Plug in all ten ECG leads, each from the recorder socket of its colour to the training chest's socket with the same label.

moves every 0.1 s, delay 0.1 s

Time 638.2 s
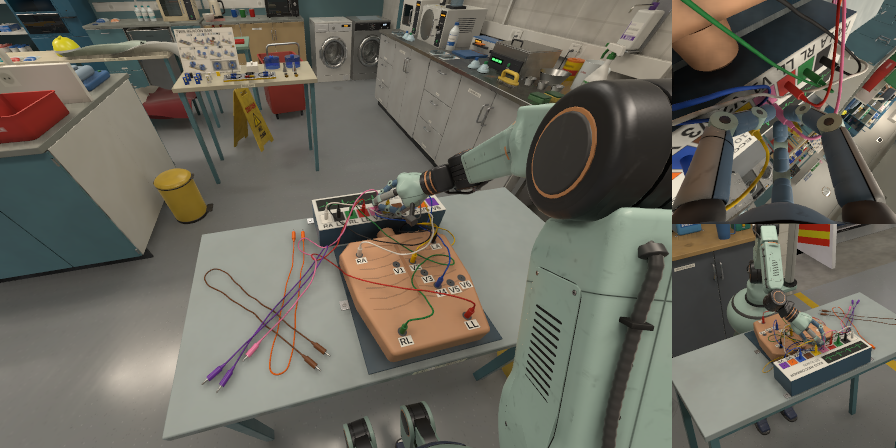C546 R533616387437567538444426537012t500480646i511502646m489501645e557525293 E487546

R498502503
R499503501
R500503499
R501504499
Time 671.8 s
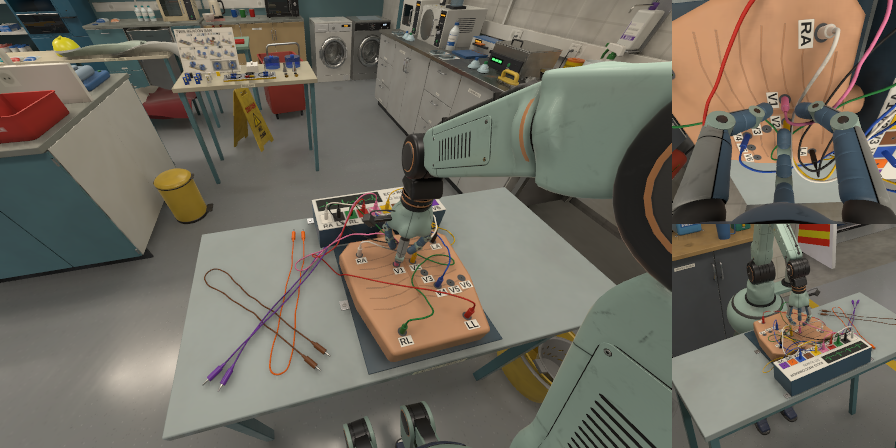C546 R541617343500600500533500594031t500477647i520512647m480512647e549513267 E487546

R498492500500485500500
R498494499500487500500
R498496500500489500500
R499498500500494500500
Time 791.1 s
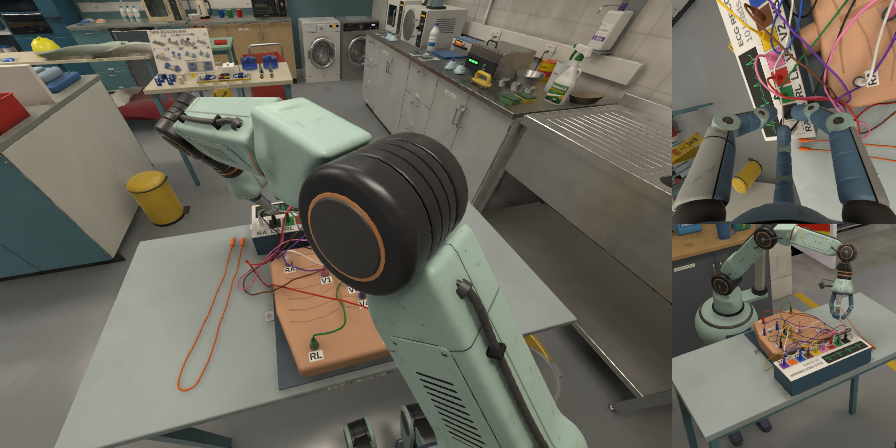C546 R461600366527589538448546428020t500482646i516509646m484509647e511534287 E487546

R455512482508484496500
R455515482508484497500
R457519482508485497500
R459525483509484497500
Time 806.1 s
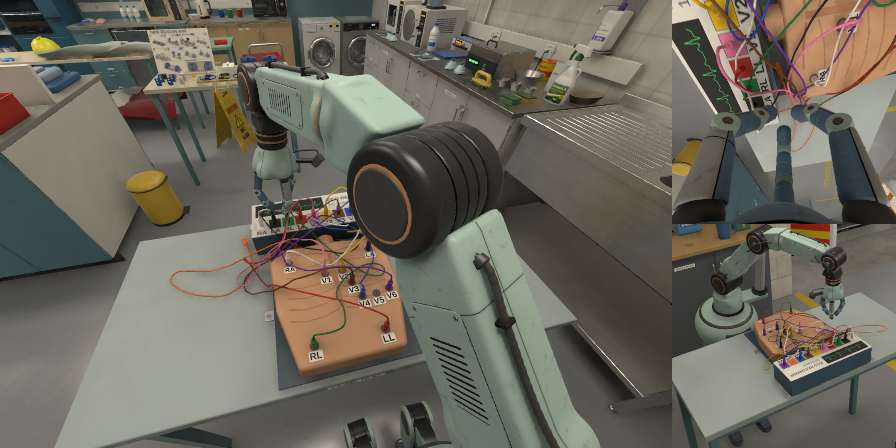C546 R469598362497600493458493410020t500482647i516509647m484509647e520535295 E487546

R487506495504491499500
R490507496502495500500
R494506498501498500500
R497505499
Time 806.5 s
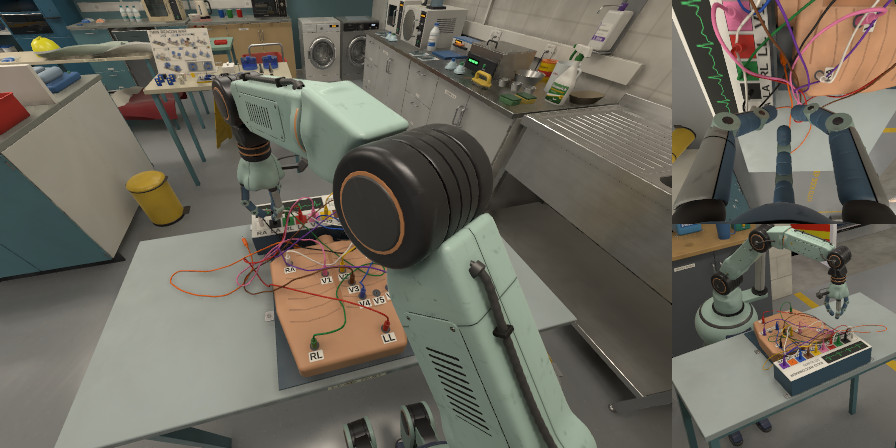C546 R463601360500600499471499404020t500482647i516509647m484509647e518535293 E487546

hold
hold
R500500500
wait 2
R499492500t500492500i507504500m493504500
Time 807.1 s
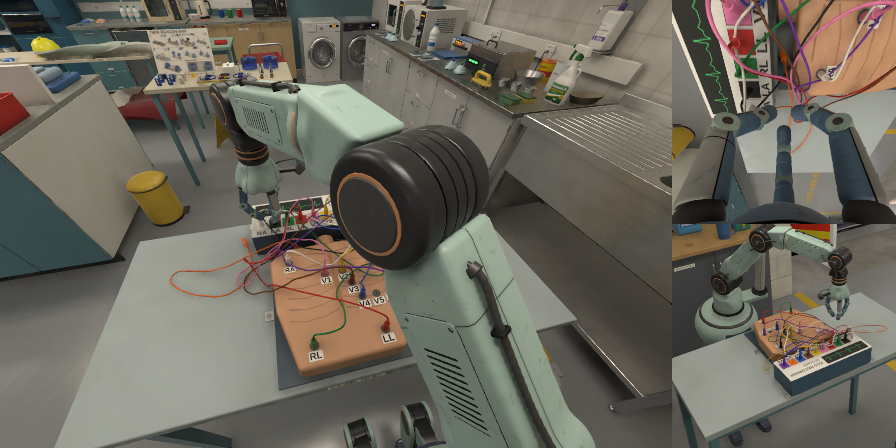C546 R462603359500600500471500404020t500482647i516509647m484509647e517535293 E487546

R496485498500499500500
R486488494500496500500
R475497490500492500500
R469512488500490500500
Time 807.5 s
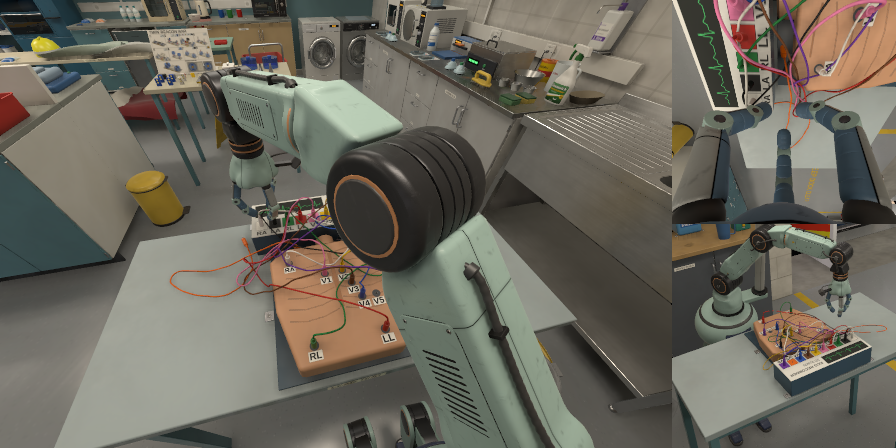C546 R459598358500600500474500404034t500475647i522512647m478512647e515536292 E487546

R467524487500489500500
R468531487500488500500
R470534488500488500500
R473536489500488501500
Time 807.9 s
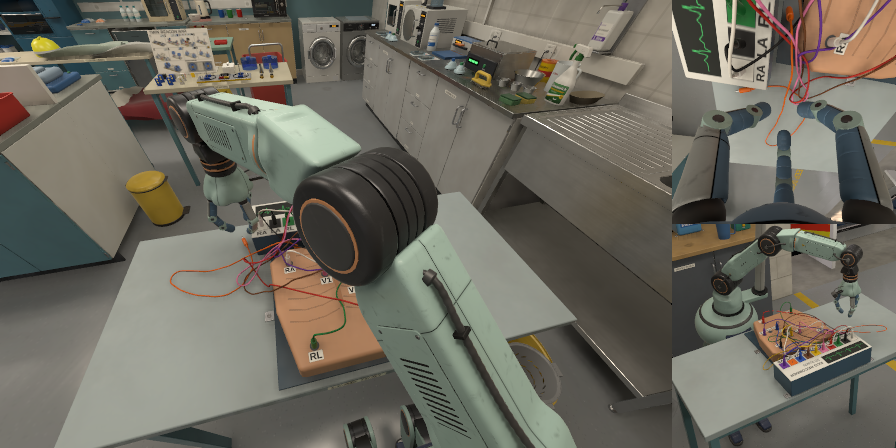C546 R445607353500600500490500401036t500474647i522513647m477513647e507541293 E487546

R476537490500489501500
R479539491501489500500
R481540492501489500500
R486536494500490501500
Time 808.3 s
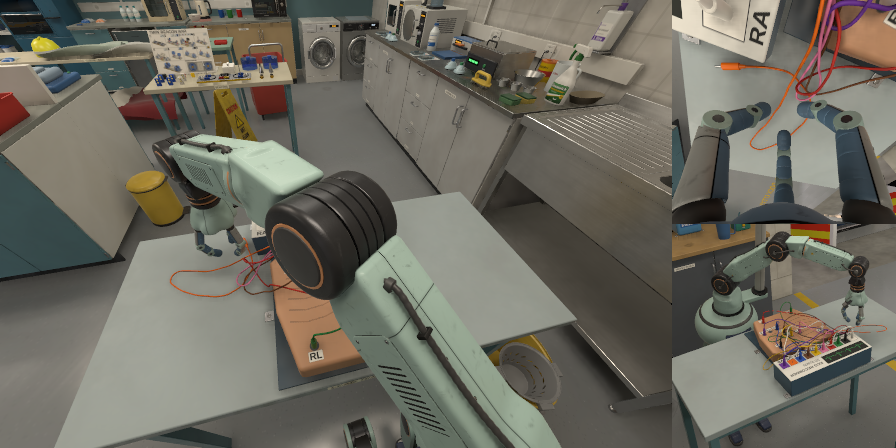C546 R435623348501600500507500400036t500474647i522513647m477513647e500548293 E487546

R492530496500492501500
R496523498500494500500
R497518499500495500500
R498515499
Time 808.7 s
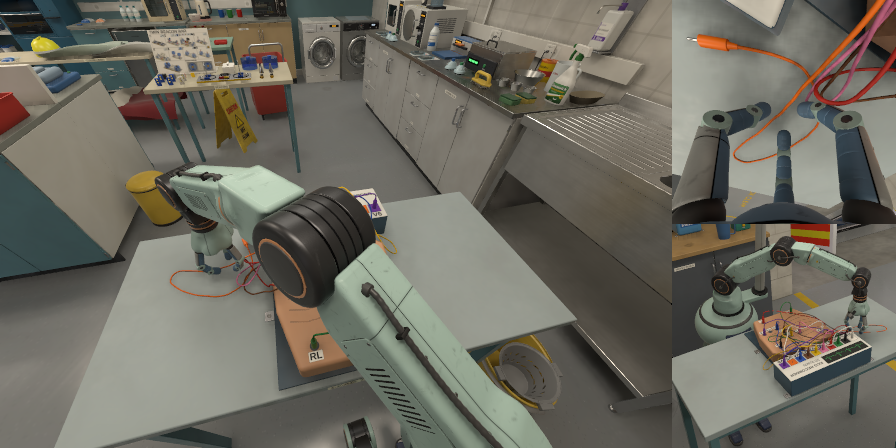C546 R430637346501600500520500402036t500474647i522513647m477513647e496553294 E487546

R500510500
R501507500
R500505500
R500503500
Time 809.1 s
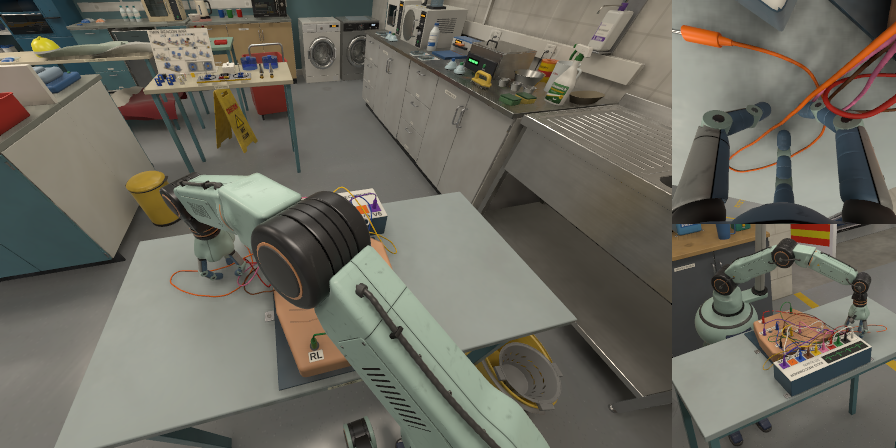C546 R430642346500600500522500403036t500474647i522513647m477513647e495555295 E487546

hold
hold
hold
Rt500505500i496497500m504498500
hold
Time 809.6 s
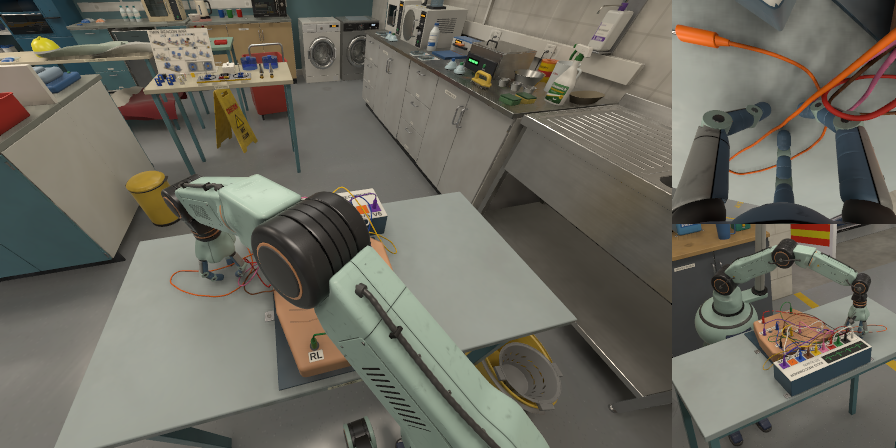C546 R430642346500600500522500403036t500474647i522513647m477513647e495555295 E487546

Rt500505500i495497500m504498500
Rt500505500i495498500m504497500
Rt500505500i495498500m504497500
Rt500505500i495497500m504497500
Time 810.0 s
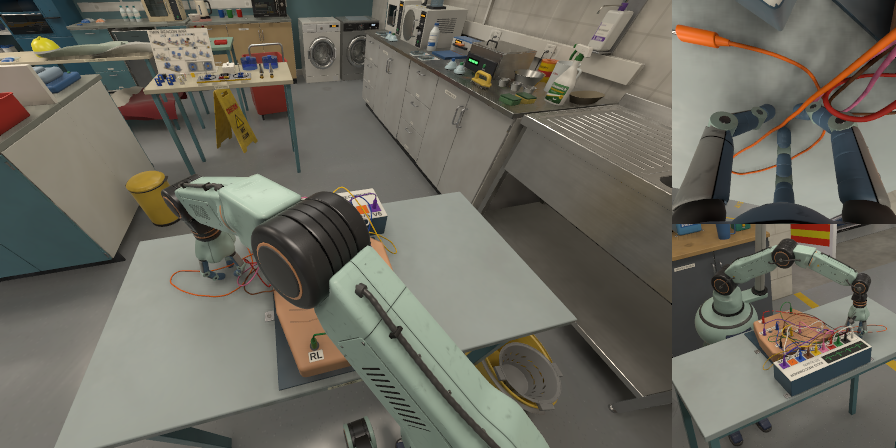C546 R430642346500600500522500403024t500481647i517510647m482511647e495555295 E487546

Rt500505500i495497500m505498500
Rt500505500i495497500m505498500
Rt500505500i495497500m505498500
Rt500505500i495497500m505497500
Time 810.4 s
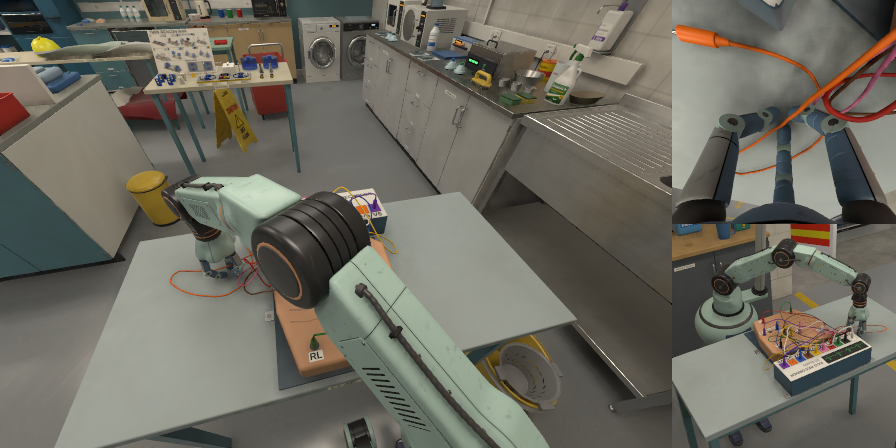C546 R430642346500600500522500403012t500487647i512507647m487508647e495555295 E487546

Rt500505500i495497500m505497500
Rt500505500i495497500m505497500
Rt500504500m505497500
Rt500504498i494497497m505497497
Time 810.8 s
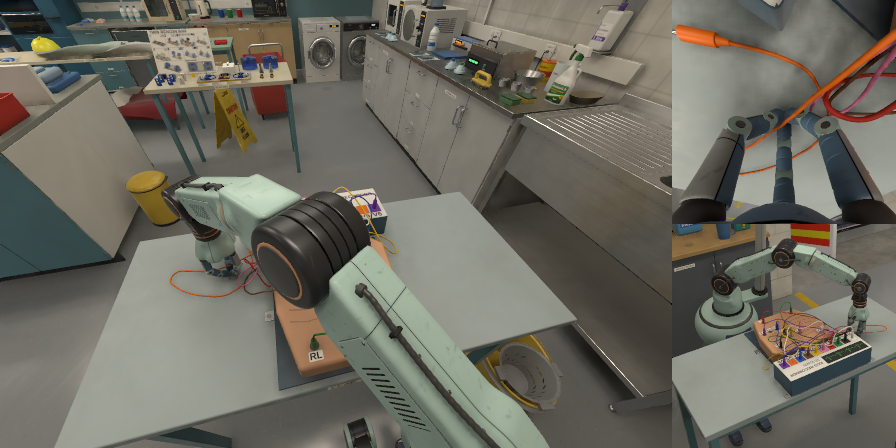C546 R430642346500600500522500403001t500492647i507504648m492505647e495555295 E487546

Rt500506497i492495496m507496496
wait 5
Ri493496496
hold
hold
Rt500505498m506496497
Ri494497496
hold
Rt500504497
hold
Rt500507496i490495494m509495494
Rt500513493i484491489m516491489
Rt500517490i479488484m520488485
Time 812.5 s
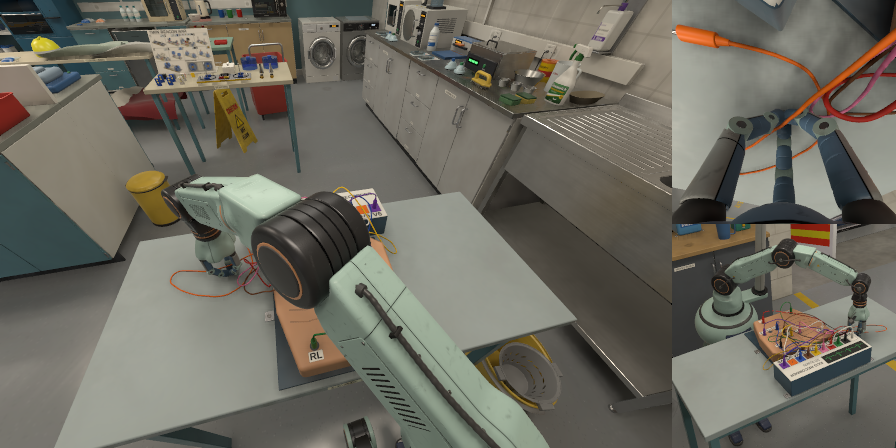C546 R430642346500600500522500403000t500493647i506504647m494504647e495555295 E487546

R499498500t500514493i482490488m517490489
R499495501t500506497i491495495m508495495
R497490501t500511494i485491490m514492491
R494485501t500516491i479488485m520488486
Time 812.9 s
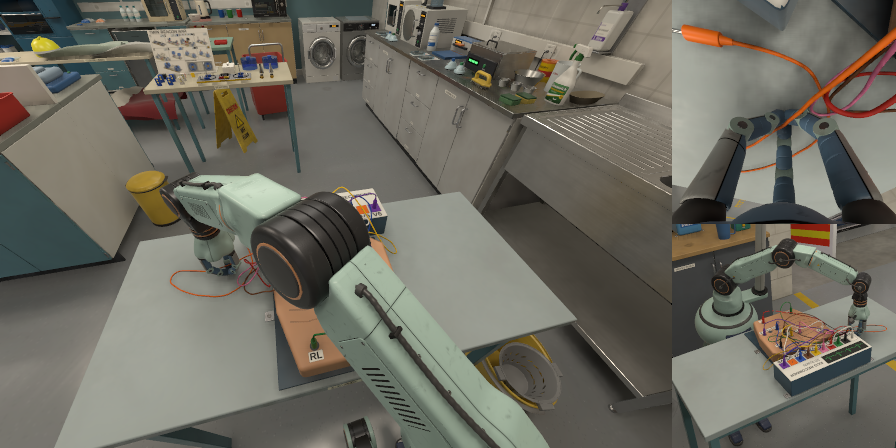C546 R430641347500600500522500402000t500494647i506504647m494504647e495555295 E487546

R489482501
R487483501
R485486501t500516491i479487485
R482488501
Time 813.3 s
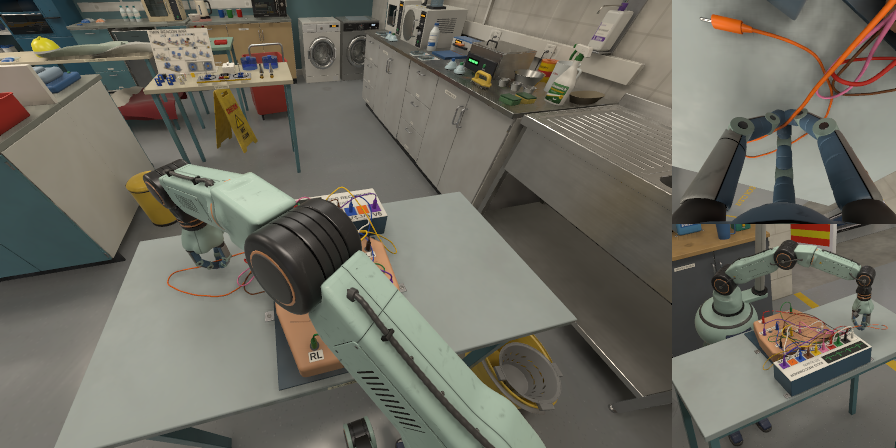C546 R425634347500600500522500402000t500495646i505504647m494504647e493558294 E487546

R480490500
R480493499500499500500
R483495499
R489497500
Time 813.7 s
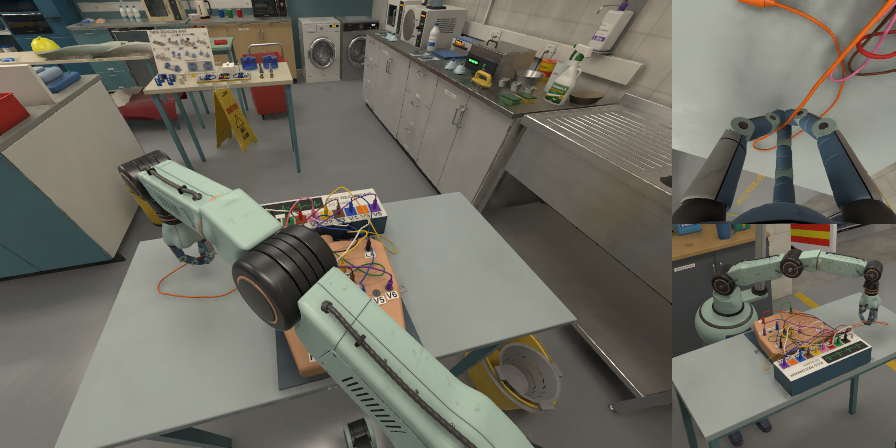C546 R417630347500600500523500403000t500495647i505504647m494504647e486569294 E487546

R493498500
hold
R498500499
hold
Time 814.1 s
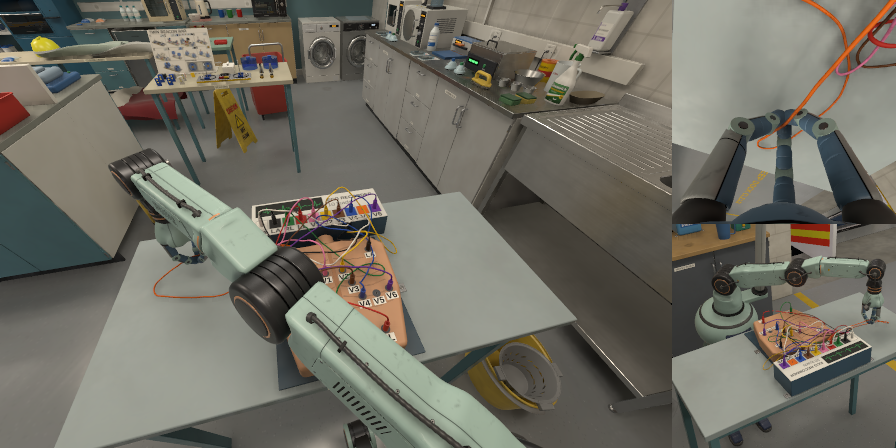C546 R414629347500600500523500403000t500495647i505504647m494504647e482580294 E487546

hold
hold
R500500500500501500500
R499500500500502500500e499507499
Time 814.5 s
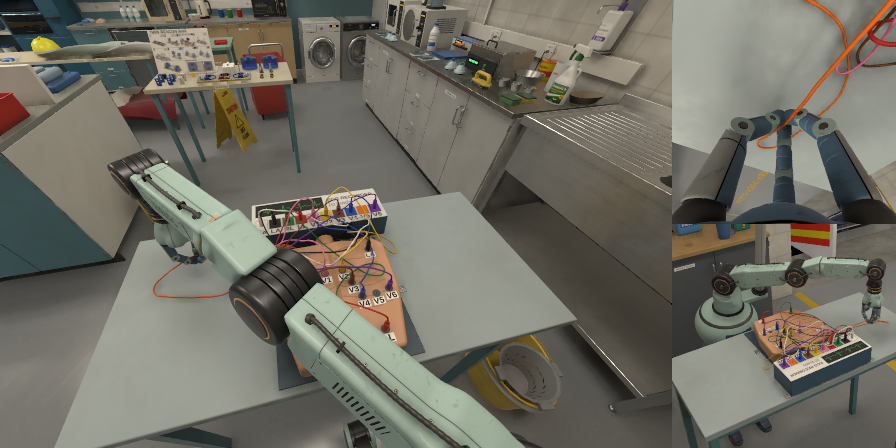C546 R414629347500600500523500403000t500495647i505504647m494504647e482581294 E487546

Re499508500
hold
hold
hold
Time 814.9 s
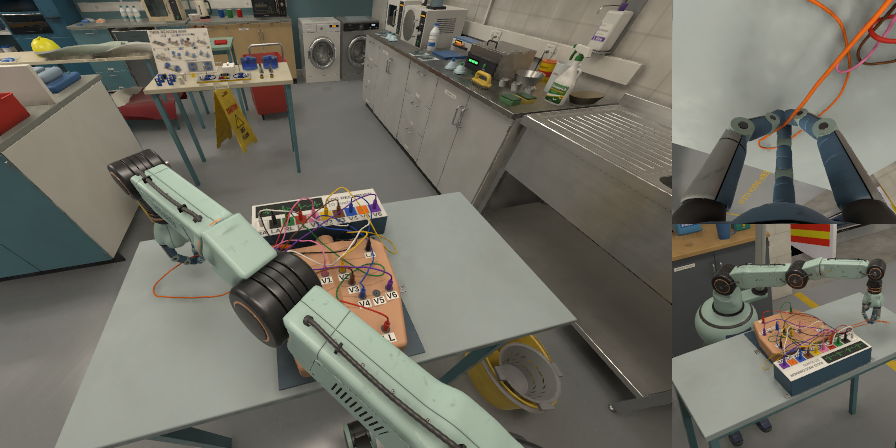C546 R414629347500600500521500402000t500495647i505504647m494504647e481583294 E487546

R498499500501505502500e510469499
R497499500501509505500
R498497498502511507500
R497498499502512507500
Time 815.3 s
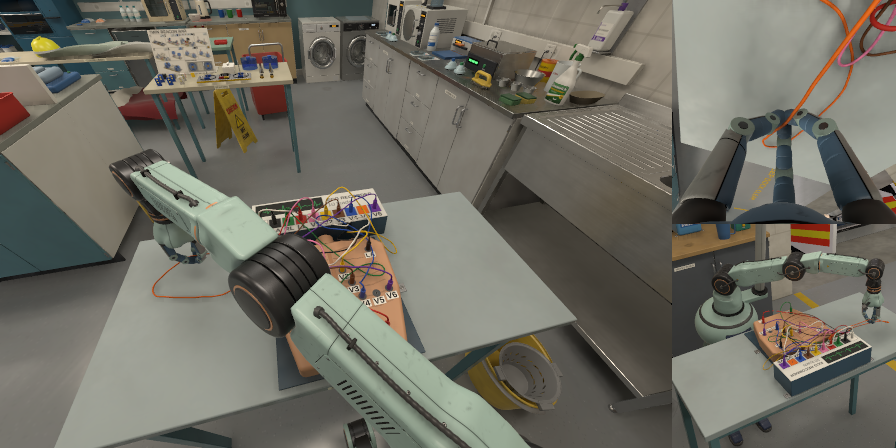C546 R413629347496600501513502401000t500495647i505504647m494504647e484573294 E487546

R496498499501513507500
R495499500501513507500
R493498499502513507500
R489497498502513507500
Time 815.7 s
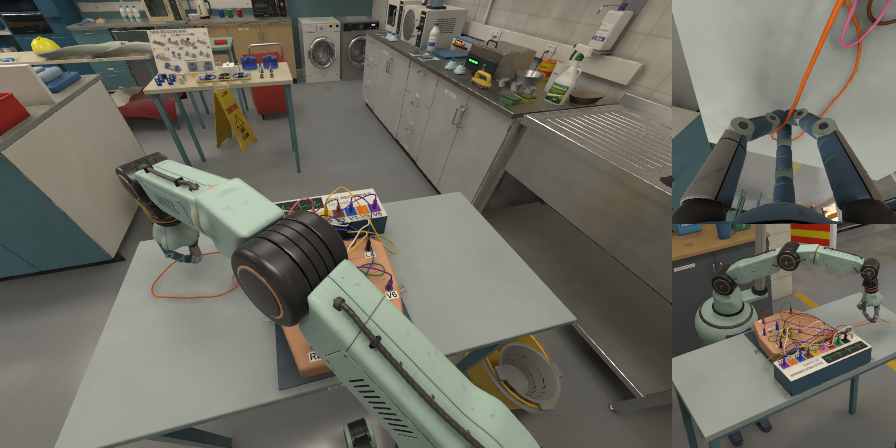C546 R411628346486599506493505400000t500495647i505504647m494504647e489561292 E487546

R487496498502513506500
R487496499502512506500
R487496499502512507500
R487496498502513507500
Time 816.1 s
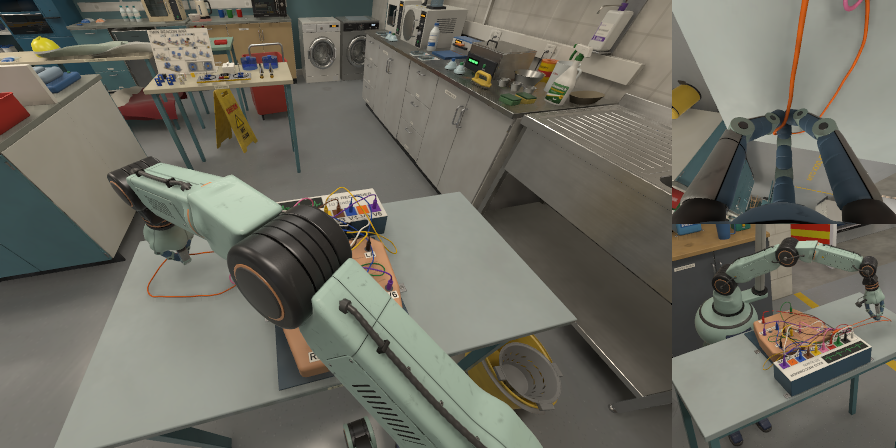C546 R405626346478597512474506404000t500495647i505504647m494504647e490556290 E487546

R486496498502513507500
R486497498502513507500
R490498499501509505500
hold
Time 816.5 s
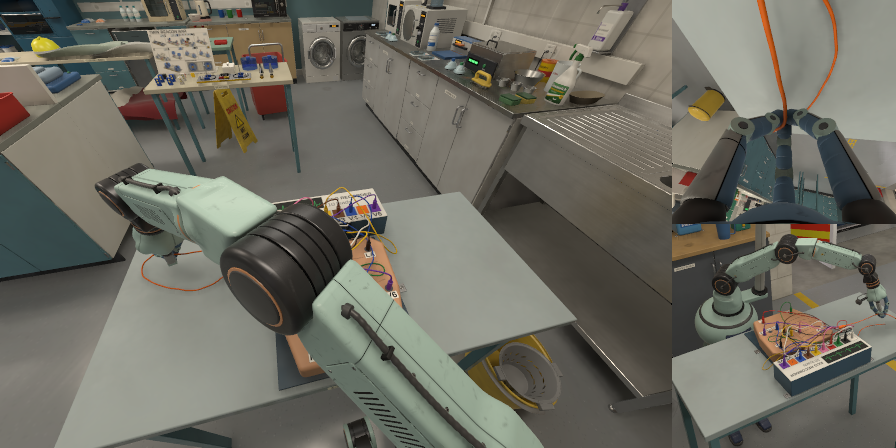C546 R399625345471594519455505411000t500495647i505504647m494504647e490554288 E487546

hold
hold
hold
hold
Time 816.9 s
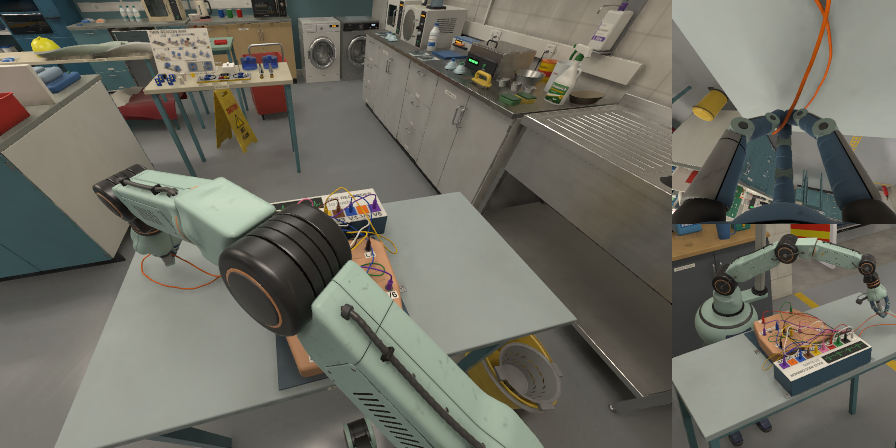C546 R399624345471594520454504411000t500495647i505504647m494504647e490554287 E487546

hold
hold
hold
hold
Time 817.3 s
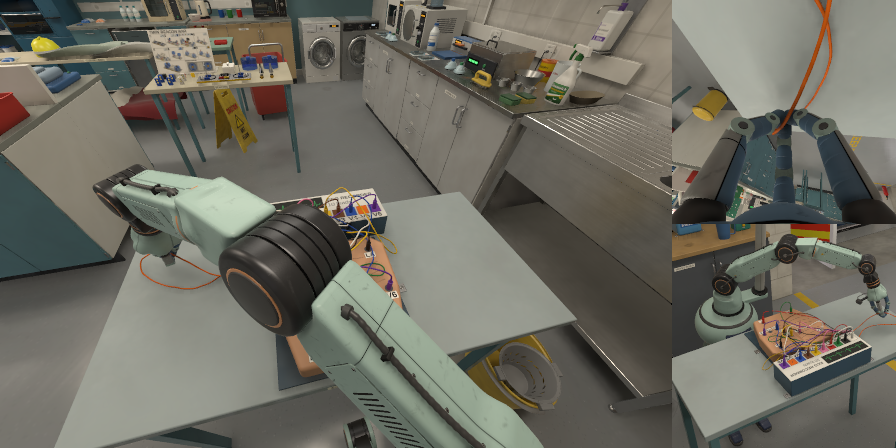C546 R399624345471594520454504411000t500495647i505504647m494504647e490554287 E487546

hold
R496501495
R492503488499499499500
R488505481499498498500
